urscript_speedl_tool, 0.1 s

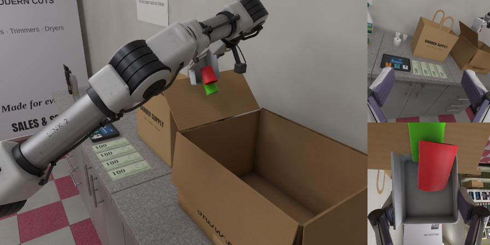R 49 211 856, -49 67 56, -74 2 -67, 79. L -779 282 1041, 96 11 25, 28 -36 -89, 96. Camera 648, 0 43 90, 100 0 0

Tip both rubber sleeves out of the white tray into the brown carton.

speedl(in_tool([0.019, -0.006, -0.039, 0.15, -0.66, 0.13]), a=5) # right
rq_move(82) # right
speedl(in_tool([0.000, 0.000, -0.001, 0.00, 0.00, 0.00]), a=5) # left
rq_move(0) # left
